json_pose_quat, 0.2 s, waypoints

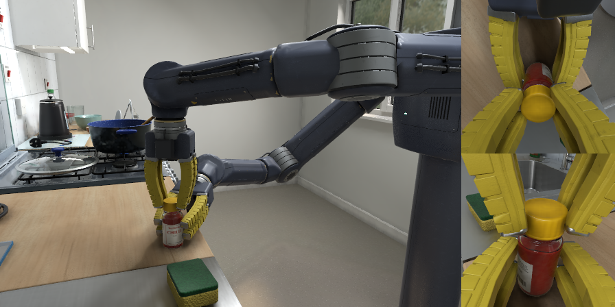R 754 21 940, 49 83 -26, 86 -51 -1, 40. L 753 19 997, 1 0 -100, -92 39 -1, 27. Camera 814 691 1255, -26 -94 -22, -96 27 1
{"right": {"position": [0.754, 0.021, 0.940], "rotation": [0.304, -0.691, -0.390, -0.528], "gripper": 0.040}, "left": {"position": [0.753, 0.019, 0.997], "rotation": [0.002, -0.553, 0.833, -0.003], "gripper": 0.027}}

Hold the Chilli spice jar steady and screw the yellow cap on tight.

{"right": {"rotation": [0.306, -0.688, -0.393, -0.529], "gripper": 0.029}, "left": {"position": [0.753, 0.019, 0.996], "rotation": [0.000, -0.497, 0.868, 0.003], "gripper": 0.002}}
